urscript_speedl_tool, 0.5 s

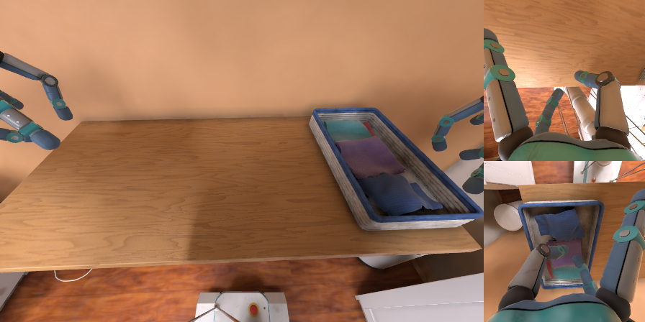R 341 189 184, -4 100 1, -71 -3 70, 15, tips 0 0 119, 98 0 106, 0 28 123, -98 0 106. L -273 144 191, 22 97 11, 55 -21 81, 28, tips 0 29 123, 98 0 107, 0 -12 123, -99 0 106. Base. Head 0 48. Camera 355, 0 74 67, 100 0 0

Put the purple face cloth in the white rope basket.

speedl(in_tool([0.009, 0.010, -0.053, 0.01, -0.01, 0.00]), a=5) # right
rq_move(94) # right
set_thumb([0.000, -0.104, 0.007]) # right
set_index([-0.007, 0.000, 0.007]) # right
set_middle([0.000, 0.046, 0.000]) # right
set_ring([0.004, 0.000, 0.005]) # right
speedl(in_tool([-0.006, 0.001, -0.027, 0.05, 0.02, 0.00]), a=5) # left
rq_move(78) # left
set_thumb([0.000, 0.050, 0.000]) # left
set_index([-0.005, 0.000, 0.004]) # left
set_middle([0.000, -0.086, 0.001]) # left
set_ring([0.003, 0.000, 0.003]) # left
set_base([0.000, 0.000, 0.000])
set_head([0.00, 0.00])
